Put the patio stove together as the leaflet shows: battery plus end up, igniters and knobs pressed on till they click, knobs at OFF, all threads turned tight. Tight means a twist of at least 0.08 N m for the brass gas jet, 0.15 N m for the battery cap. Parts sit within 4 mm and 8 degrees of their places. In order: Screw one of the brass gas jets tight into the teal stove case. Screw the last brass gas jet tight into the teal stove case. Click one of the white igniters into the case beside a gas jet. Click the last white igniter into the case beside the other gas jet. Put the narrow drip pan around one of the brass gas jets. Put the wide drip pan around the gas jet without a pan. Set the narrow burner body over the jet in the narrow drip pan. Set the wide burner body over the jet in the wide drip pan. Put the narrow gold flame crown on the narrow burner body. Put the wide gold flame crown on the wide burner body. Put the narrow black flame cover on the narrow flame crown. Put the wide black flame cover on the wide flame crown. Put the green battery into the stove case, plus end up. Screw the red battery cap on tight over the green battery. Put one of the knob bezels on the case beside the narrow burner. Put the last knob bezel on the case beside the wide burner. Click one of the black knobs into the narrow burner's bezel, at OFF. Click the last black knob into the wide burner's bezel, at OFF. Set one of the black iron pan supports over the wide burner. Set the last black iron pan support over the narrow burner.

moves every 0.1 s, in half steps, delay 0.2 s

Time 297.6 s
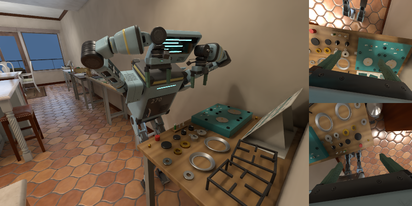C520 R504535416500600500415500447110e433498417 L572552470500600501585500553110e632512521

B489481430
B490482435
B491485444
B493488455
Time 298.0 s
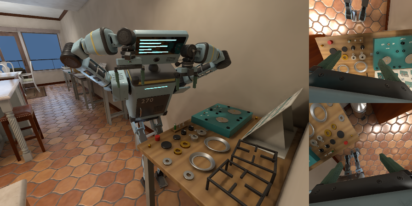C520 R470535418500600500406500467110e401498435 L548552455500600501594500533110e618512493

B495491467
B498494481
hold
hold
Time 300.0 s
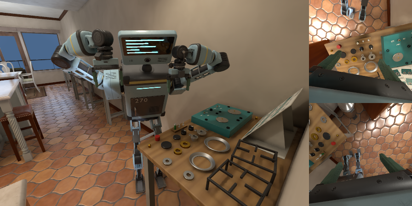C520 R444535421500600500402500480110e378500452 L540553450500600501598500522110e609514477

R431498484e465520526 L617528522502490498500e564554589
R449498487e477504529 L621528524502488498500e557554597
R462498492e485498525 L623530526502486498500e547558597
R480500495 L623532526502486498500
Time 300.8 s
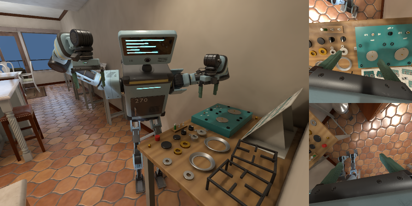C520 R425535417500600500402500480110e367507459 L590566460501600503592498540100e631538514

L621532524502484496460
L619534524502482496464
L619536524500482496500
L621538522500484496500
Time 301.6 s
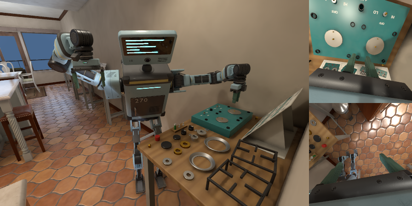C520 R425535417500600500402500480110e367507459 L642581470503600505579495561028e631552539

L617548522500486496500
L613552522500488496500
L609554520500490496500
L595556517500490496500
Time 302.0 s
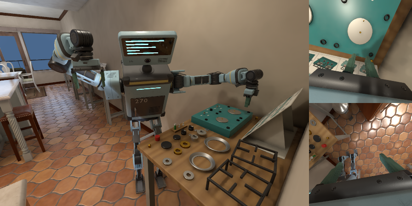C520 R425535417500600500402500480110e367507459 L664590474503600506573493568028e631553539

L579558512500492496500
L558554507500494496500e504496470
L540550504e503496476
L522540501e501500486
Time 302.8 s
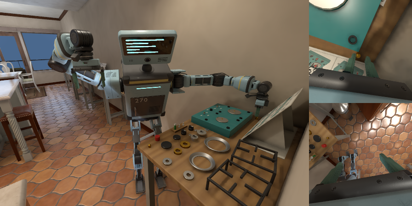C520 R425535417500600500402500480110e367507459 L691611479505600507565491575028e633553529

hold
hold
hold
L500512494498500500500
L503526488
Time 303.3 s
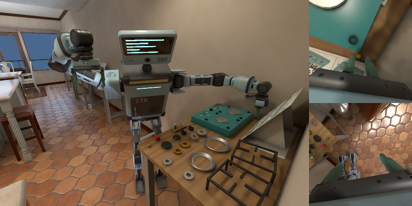C520 R425535417500600500402500480110e367507459 L691612478505600507565491575028e633553529

L503528490
L500522496
L500512500
hold
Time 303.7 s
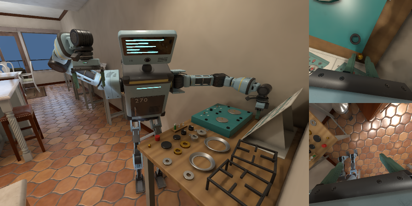C520 R425535417500600500402500480110e367507459 L691616477505600506565492575028e633554527

L500500500
L500500500500502500472
hold
hold
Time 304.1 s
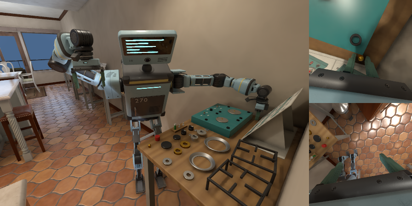C520 R425535417500600500402500480110e367507459 L691617477505600506565492575028e633554527

hold
hold
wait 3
L500484500
L500466500
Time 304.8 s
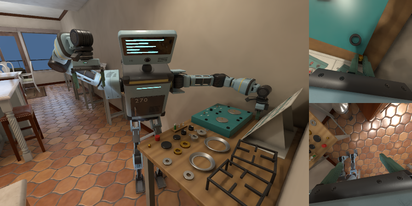C520 R425535417500600500402500480110e367507459 L691617477505600506566492575013e633554527

L498450500
L498440500
L500440500500498500500
L500450500
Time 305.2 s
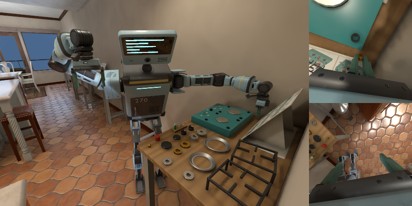C520 R425535417500600500402500480110e367507459 L691609477506600506566492575013e633553528

L500462500
L500470500
L500484500
hold
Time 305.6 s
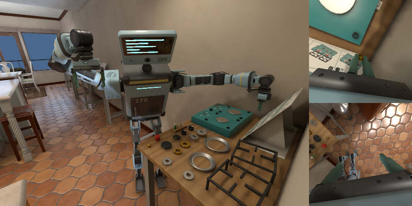C520 R425535417500600500402500480110e367507459 L691599477506600506565492575013e633551527

hold
hold
B500497500
B499492500
B498485500
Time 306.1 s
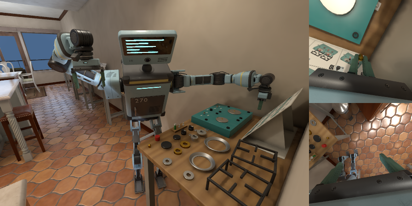C520 R425535417500600500402500480110e367507459 L691597477506600506565492575013e633551527

B498479499
B497475499
B497471499
B497468499
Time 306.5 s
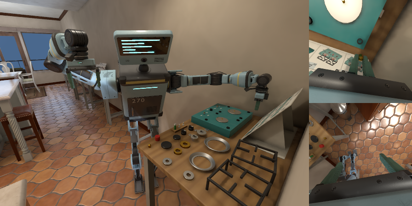C520 R417535416500600500402500480110e361507459 L684598476506600506565492575013e627551526

B496466499
B496465499
B496465499
B496467498
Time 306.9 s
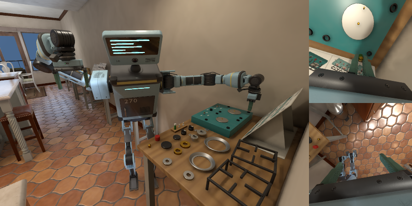C520 R405535415500600500402500480110e347507458 L671598474506600506566492575013e613551524

B497469498
B497472499
B497477500
B498482500
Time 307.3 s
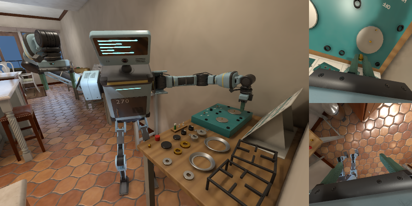C520 R388535413500600500402500481110e332507457 L654597471506600506566492575013e599551522

B499487499
hold
hold
hold
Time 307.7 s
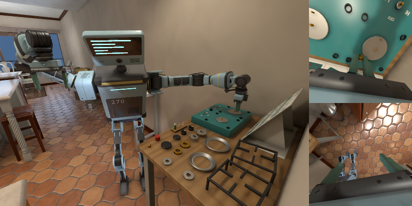C520 R380535413500600500402500481110e323507456 L647597470506600506566492575013e590551521

hold
hold
hold
hold
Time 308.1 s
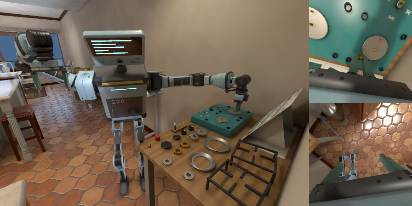C520 R381535413500600500402500481110e323507456 L648598470506600506566492575013e590551521

hold
hold
hold
hold
L502498504498484500500
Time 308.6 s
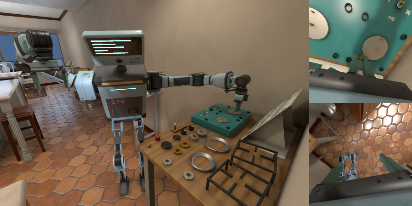C520 R380535413500600500402500481110e323507456 L647597470506600506566492575013e590551521

L502496508498468498500
L503494512496450498500
L503496514494436498500
L503498516494424498500
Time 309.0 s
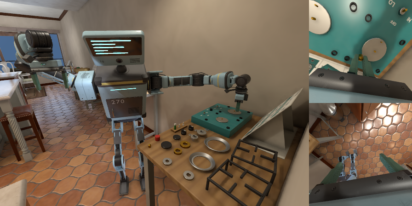C520 R380535413500600500402500481110e323507456 L648597471505600506553492585013e590551521

L503500518494414498500
L503500518494410498500
L503500516494410498500
L503500514494410498500
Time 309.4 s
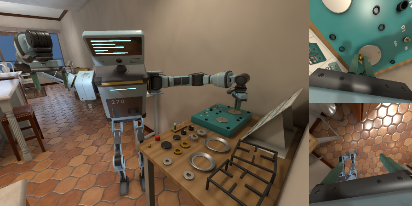C520 R380535413500600500402500481110e323507456 L649596475504600504495496600013e590551524

L503500514494410498500
L503500514496410500500
L503500514496410500500
L503500514496410500500
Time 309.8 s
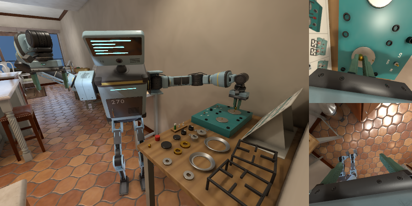C520 R380535413500600500402500481110e323507456 L649596478502600502433500575013e589552526

L503502514496412500500
L503504514496420500500
L503506514496430500500
L503506512498440500500
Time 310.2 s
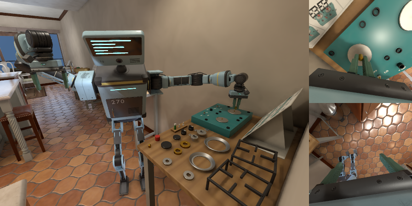C520 R380535413500600500402500481110e323507456 L650597481501600500403501525013e589552528

L502508508500452502500
L502508504500466502500
L502506502498476500500
L500504502
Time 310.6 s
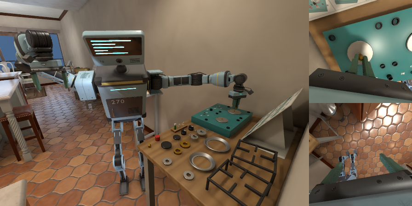C520 R380535413500600500402500481110e323507456 L651598483500600499403499476013e589552530

L500504502500496500500
hold
L500502498
hold
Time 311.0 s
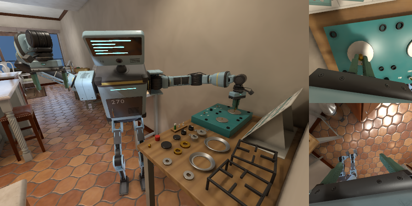C520 R380535413500600500402500481110e323507456 L651599484500600498405499468013e589552530

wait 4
L498500504
L498500508498500500500
L498500506
hold
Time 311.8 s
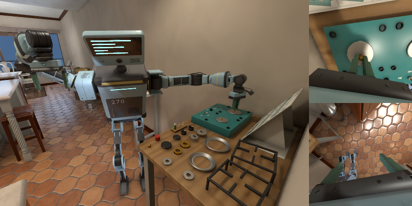C520 R380535413500600500402500481110e323507456 L651600484500600498405499468013e589552530

L500502498
hold
L500502500
hold
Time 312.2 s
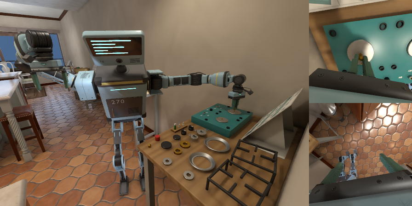C520 R380535413500600500402500481110e323507456 L650600484500600498405499468013e589552532

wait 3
L500502500
L500504500
L500506502
L500508502
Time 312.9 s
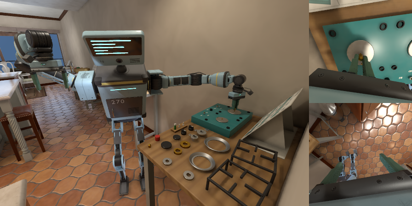C520 R380535413500600500402500481110e323507456 L650600484500600498405499468013e589552532

L500510500
L500512498
hold
hold
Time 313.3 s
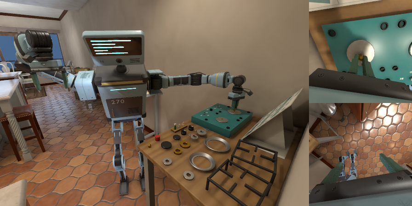C520 R380535413500600500402500481110e323507456 L650601485500600497405499468013e589552532

L500506500
L500502500
hold
L500504498
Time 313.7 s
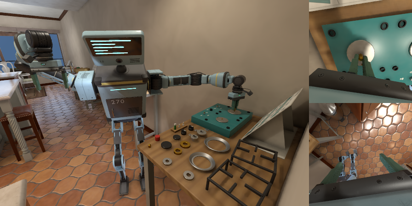C520 R380535413500600500402500481110e323507456 L650601485500600497405499468013e589552532

L500508498
L500510498
L500512498500500500500
hold
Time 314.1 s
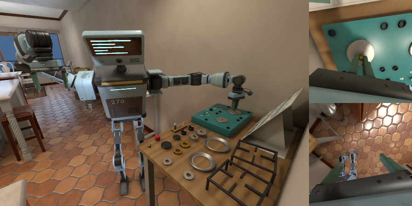C520 R380535413500600500402500481110e323507456 L650601485500600497405499468013e589552532

hold
L500508498
L500504498
hold
hold
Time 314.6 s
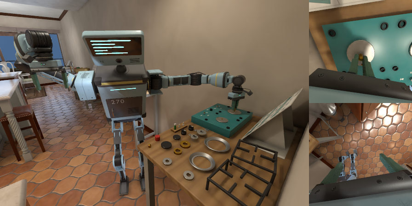C520 R380535413500600500402500481110e323507456 L650601485501600497405500468013e589552532

L502506498
hold
L502506500
L500506500
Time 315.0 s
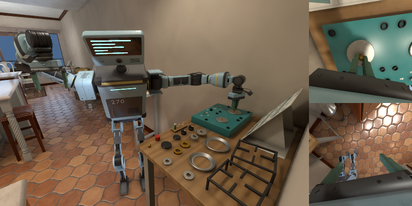C520 R380535413500600500402500481110e323507456 L650601485500600497405499468013e589552532

hold
hold
L498506500
L498506498
hold
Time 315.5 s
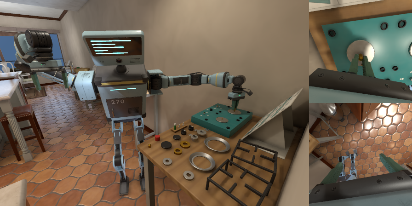C520 R380535413500600500402500481110e323507456 L650601485500600497405499468013e589552532

L500506496
hold
L502506498
L502508498
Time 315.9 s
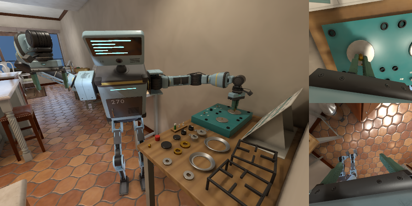C520 R380535413500600500402500481110e323507456 L650601485500600497405500467013e589552532

L500510500
L500512500
hold
hold
L500506500
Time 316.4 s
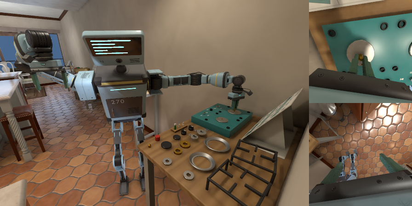C520 R380535413500600500402500481110e323507456 L650601484501600497405500468013e589552532

L500504500
L502504500
hold
L502506500
hold
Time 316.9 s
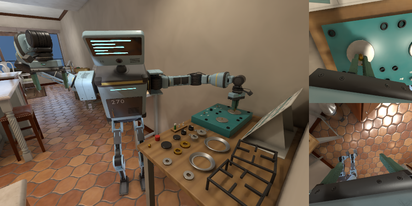C520 R380535413500600500402500481110e323507456 L650601484500600497405499468013e589552532

L500506502
L498506502
L498506500
L498506498
hold
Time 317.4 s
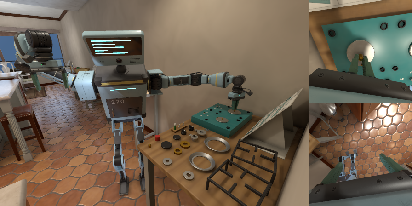C520 R380535413500600500402500481110e323507456 L650601484501600497405500468013e589552533

L500506496
L502506496
hold
L504506498
L504506502
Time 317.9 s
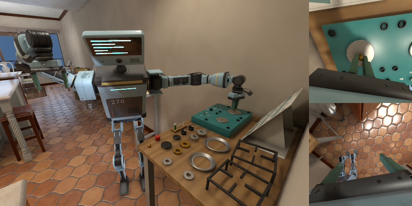C520 R380535413500600500402500481110e323507456 L650601484500600497405499467013e589552532

L502504504
L498500506
L496498504
L496500504
